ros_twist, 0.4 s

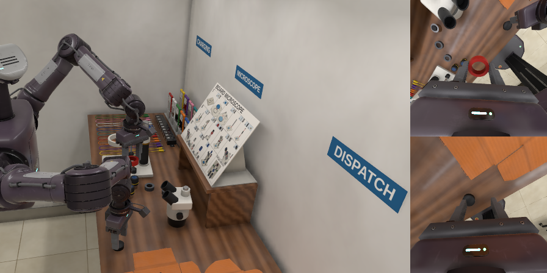R 384 -166 75, 0 0 -100, -50 -87 0, 57. L 448 26 268, 0 0 -100, -86 -51 0, 46. Base. Camera 283 -1077 942, 33 83 -45, 94 -31 11

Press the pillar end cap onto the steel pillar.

right_twist: {linear: {x: 0.000, y: 0.086, z: -0.025}, angular: {x: -0.01, y: -0.01, z: 0.00}}
right_gripper: {position: 0.057}
left_twist: {linear: {x: 0.048, y: 0.053, z: 0.094}, angular: {x: 0.00, y: 0.00, z: 0.00}}
left_gripper: {position: 0.031}
cmd_vel: {linear: {x: 0.000, y: 0.000}, angular: {z: 0.000}}
